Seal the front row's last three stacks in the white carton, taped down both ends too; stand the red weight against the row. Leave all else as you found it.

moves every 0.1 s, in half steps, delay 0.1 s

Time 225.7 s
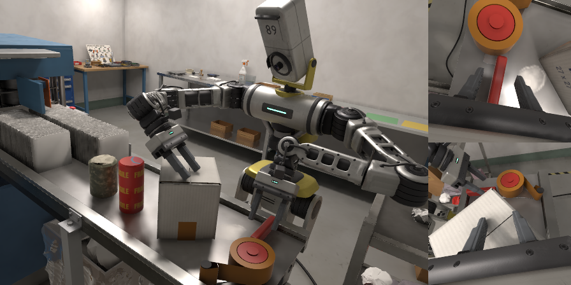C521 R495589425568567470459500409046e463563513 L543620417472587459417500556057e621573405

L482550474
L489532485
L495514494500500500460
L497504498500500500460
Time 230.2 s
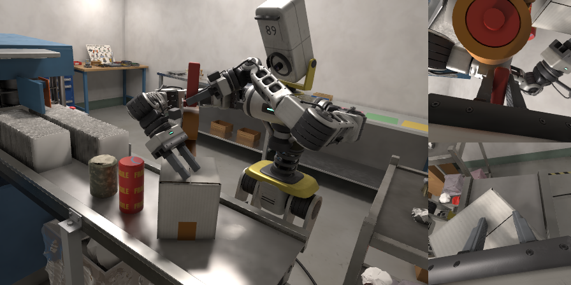C521 R495589425568567470459500409046e463563513 L484555475414550488511494401022e564551421

L501532481e514512488
L503508472e519508484
L502476477e514490491
Re499496502 L501450481
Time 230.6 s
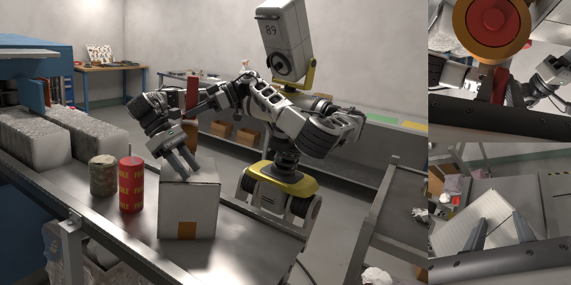C521 R495589425568567470459500409046e463563513 L484563472414550488510494401022e567555418

L502434484
L502434484
L501440478497498500500
L500446473503498502500
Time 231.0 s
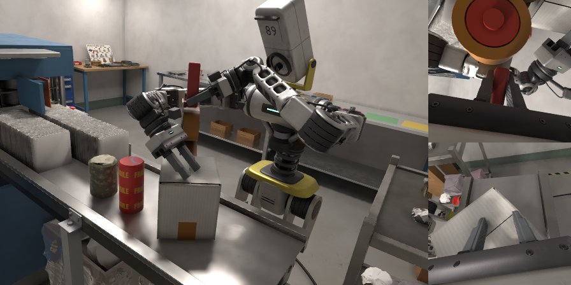C521 R495588425568567470459500409046e462562513 L485551470414550489510496401022e568549419

L502456467508498503500
L503466465509498502500
L503478470512500501500
L501492471510500503500
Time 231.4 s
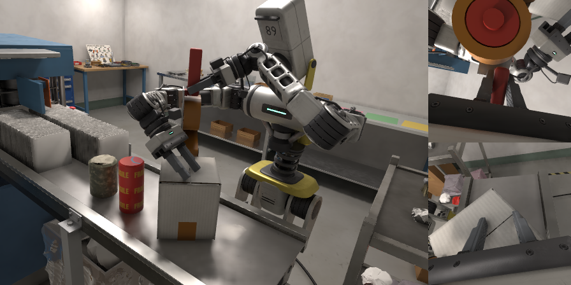C521 R495589425568567470459500409046e462562513 L485542464414550492511502401022e571547417

L502510477509500502500
L502522484
L500516493
L500510497503500500500
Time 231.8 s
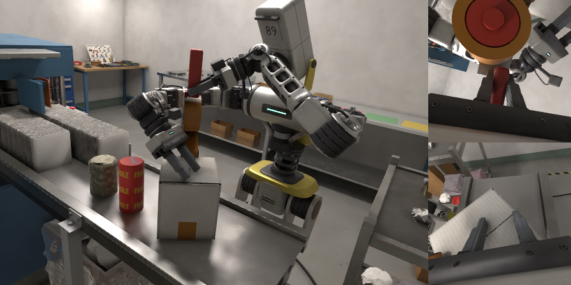C521 R495589425568567470459500409046e462562513 L486543459413549495511508401022e574551414

hold
hold
R493498500502500501496
R487484501502502501476
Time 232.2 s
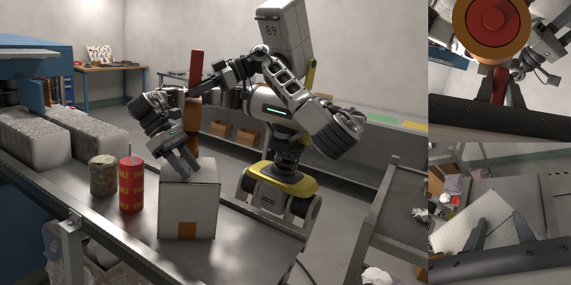C521 R495589425568567470459500409046e462562513 L486543459413549495511508401022e574552414

R468480504500508503500
R446488510500512503485
R438500514500512500500
R445508511500510500500
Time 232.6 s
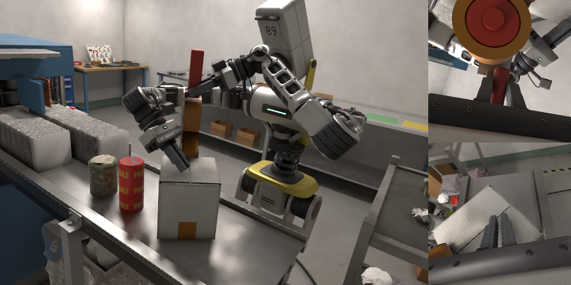C521 R488586426565568467455500411004e461561515 L486543459413549495511509401022e574552414

R466520505500506500500
R487528501 L499510494
R497522500 L502510464506500499500
L505510432508500499500
